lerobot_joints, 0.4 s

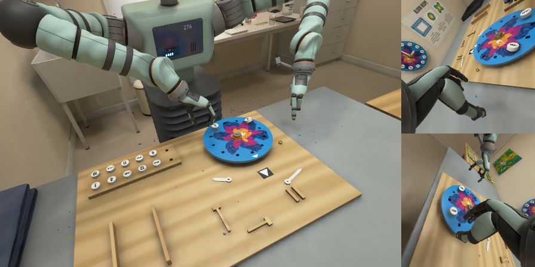R joints 113 60 -112 133 57 -34 70, 396 -53 91, 0 0 -100, 51 86 0, 31, tips 13 18 104, 18 61 105, 3 62 105. L joints 103 85 -113 121 79 -28 35, 480 237 79, 0 0 -100, -77 64 0, 48, tips 13 2 103, 12 -80 105, 5 -37 62. Torso joints 200. Base. Camera 915 -239 480, -74 25 -62, 40 91 -10
{"right_j1.pos": 113.2, "right_j2.pos": 60.1, "right_j3.pos": -112.5, "right_j4.pos": 132.5, "right_j5.pos": 57.3, "right_j6.pos": -34.4, "right_j7.pos": 70.5, "right_grip.pos": 38, "right_thumb_x.pos": 12.9, "right_thumb_y.pos": 17.8, "right_thumb_z.pos": 104.4, "right_index_x.pos": 18.0, "right_index_y.pos": 61.0, "right_index_z.pos": 105.4, "right_middle_x.pos": 3.1, "right_middle_y.pos": 61.6, "right_middle_z.pos": 105.5, "left_j1.pos": 103.3, "left_j2.pos": 85.4, "left_j3.pos": -112.5, "left_j4.pos": 121.0, "left_j5.pos": 78.8, "left_j6.pos": -27.6, "left_j7.pos": 35.4, "left_grip.pos": 60, "left_thumb_x.pos": 12.8, "left_thumb_y.pos": 2.2, "left_thumb_z.pos": 103.4, "left_index_x.pos": 12.4, "left_index_y.pos": -80.3, "left_index_z.pos": 104.5, "left_middle_x.pos": 4.7, "left_middle_y.pos": -36.5, "left_middle_z.pos": 62.3, "t1.pos": 199.9, "forward.pos": 0.0, "left.pos": 0.0, "turn_left.pos": 0.0}

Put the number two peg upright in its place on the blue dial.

{"right_j1.pos": 124.3, "right_j2.pos": 72.2, "right_j3.pos": -133.0, "right_j4.pos": 129.9, "right_j5.pos": 68.2, "right_j6.pos": -14.9, "right_j7.pos": 39.8, "right_grip.pos": 40, "right_thumb_x.pos": 13.0, "right_thumb_y.pos": 17.3, "right_thumb_z.pos": 104.4, "right_index_x.pos": 18.0, "right_index_y.pos": 61.3, "right_index_z.pos": 105.7, "right_middle_x.pos": 3.1, "right_middle_y.pos": 61.7, "right_middle_z.pos": 105.4, "left_j1.pos": 103.5, "left_j2.pos": 85.4, "left_j3.pos": -112.6, "left_j4.pos": 121.0, "left_j5.pos": 79.1, "left_j6.pos": -27.6, "left_j7.pos": 35.1, "left_grip.pos": 59, "left_thumb_x.pos": 13.0, "left_thumb_y.pos": 2.2, "left_thumb_z.pos": 103.8, "left_index_x.pos": 12.9, "left_index_y.pos": -80.4, "left_index_z.pos": 104.6, "left_middle_x.pos": 4.7, "left_middle_y.pos": -36.5, "left_middle_z.pos": 62.2, "t1.pos": 199.2, "forward.pos": -0.1, "left.pos": 0.0, "turn_left.pos": 0.0}
